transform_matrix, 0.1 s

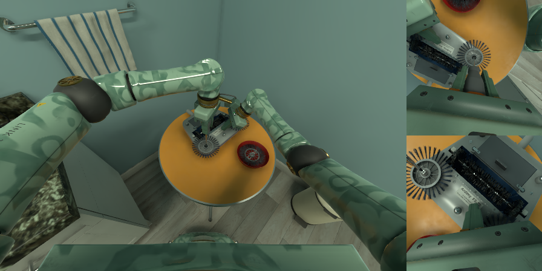R 611 -106 811, 3 51 -86, 99 12 11, 0. L 503 -16 936, -1 0 -100, -89 46 1, 32. Base. Head 0 52. Camera 152 0 1334, 62 0 -79, 0 -100 0
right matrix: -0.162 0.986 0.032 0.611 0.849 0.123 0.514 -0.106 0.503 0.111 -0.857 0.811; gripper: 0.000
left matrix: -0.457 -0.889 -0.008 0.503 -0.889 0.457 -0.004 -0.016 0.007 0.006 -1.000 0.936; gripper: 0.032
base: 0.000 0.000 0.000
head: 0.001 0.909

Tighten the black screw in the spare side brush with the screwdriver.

right matrix: -0.162 0.986 0.031 0.610 0.852 0.124 0.508 -0.106 0.498 0.108 -0.861 0.804
left matrix: 0.058 -0.998 -0.006 0.506 -0.998 -0.058 -0.007 -0.017 0.007 0.006 -1.000 0.935; gripper: 0.000
